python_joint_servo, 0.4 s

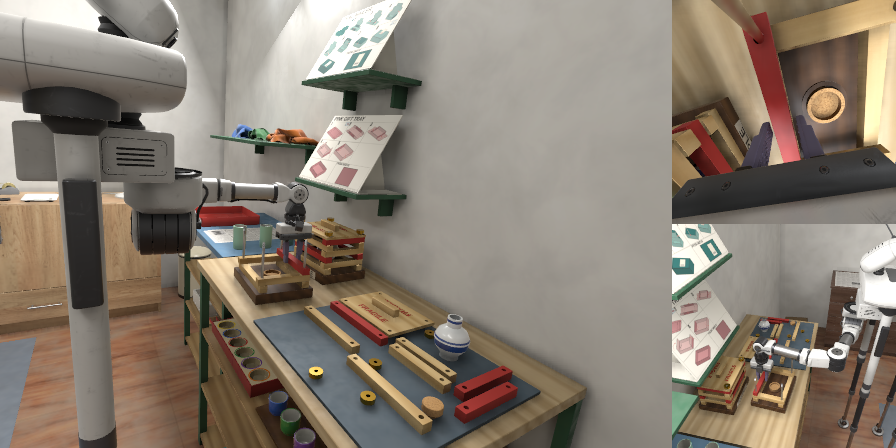R joints -82 92 90 93 88 90 83, 687 316 93, 0 0 -100, -100 7 0, 34. Torso joints 644. Base. Camera 116 -753 490, 55 80 -21, 83 -55 9
arm.servo_j([-1.426, 1.604, 1.572, 1.619, 1.536, 1.569, 1.452])
arm.gripper.move(0.034)
torso.move(0.644)
base.move(0.000, 0.000, 0.000)

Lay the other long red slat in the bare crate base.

arm.servo_j([-1.424, 1.639, 1.538, 1.623, 1.499, 1.601, 1.443])
